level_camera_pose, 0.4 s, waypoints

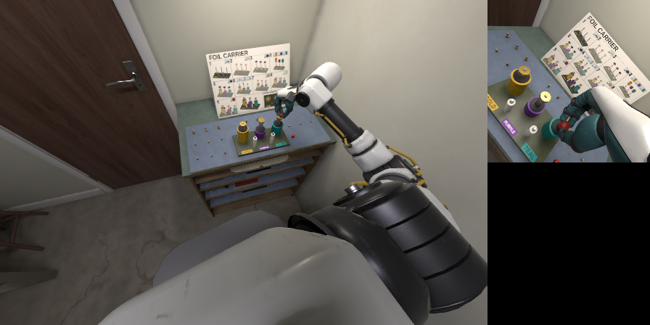R 156 479 521, 0 100 0, -56 0 83, 8, tips 15 34 124, 24 57 125, 6 57 126, -10 42 56, -22 41 51. Base. Camera 672, 0 86 52, 100 0 0
R539620380500600500444500583008t500500500i500500500m500500500r500500500l500500500 B500500500

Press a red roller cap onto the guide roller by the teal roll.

R533631376500600500432500573000t501510497i499495498m500495498l501499501
